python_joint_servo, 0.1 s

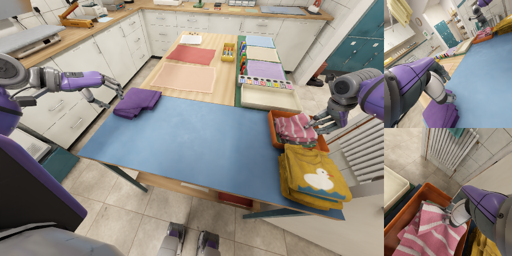R joints 105 50 -108 65 80 -77 109, 549 -409 64, 0 32 -95, 0 -95 -32, 0, tips 14 33 125, 21 47 125, 3 46 125, -13 47 121. L joints 0 62 33 111 101 -66 -39, 405 364 192, 23 -21 -95, -71 64 -31, 40, tips 15 -19 124, 21 -74 125, 4 -74 125, -13 -75 122. Torso joints 496. Base. Camera 121 16 500, 58 13 -80, 21 -98 0
right.servo_j([1.830, 0.865, -1.891, 1.127, 1.389, -1.338, 1.905])
right.gripper.move(0.000)
right.move_thumb(0.014, 0.033, 0.125)
right.move_index(0.021, 0.047, 0.125)
right.move_middle(0.003, 0.046, 0.125)
right.move_ring(-0.013, 0.047, 0.121)
left.servo_j([-0.002, 1.077, 0.577, 1.930, 1.767, -1.161, -0.674])
left.gripper.move(0.040)
left.move_thumb(0.015, -0.019, 0.124)
left.move_index(0.021, -0.074, 0.125)
left.move_middle(0.004, -0.074, 0.125)
left.move_ring(-0.013, -0.075, 0.122)
torso.move(0.496)
base.move(0.000, 0.000, 0.000)

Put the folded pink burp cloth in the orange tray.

right.servo_j([1.833, 0.857, -1.901, 1.132, 1.368, -1.348, 1.922])
right.move_thumb(0.017, 0.058, 0.116)
right.move_index(0.019, 0.035, 0.120)
right.move_middle(0.005, 0.042, 0.122)
right.move_ring(-0.013, 0.048, 0.122)
